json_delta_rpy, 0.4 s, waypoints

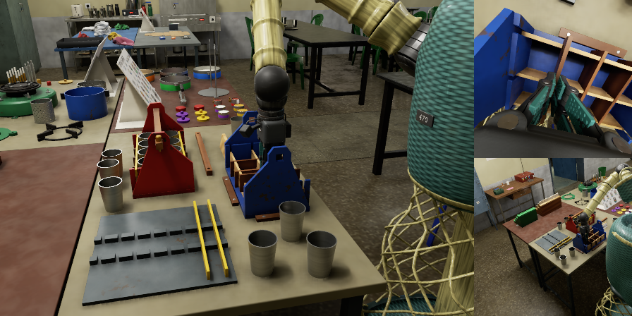R 547 -108 887, -1 0 -100, 0 -100 0, 5. Base. Camera 808 785 1337, -17 -90 -41, -98 20 -1

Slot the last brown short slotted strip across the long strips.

{"arm": {"position": {"x": 1.4, "y": 0.1, "z": -15.1}, "rotation": {"roll": 0.0, "pitch": -0.1, "yaw": 0.1}, "grip": 0.00}}
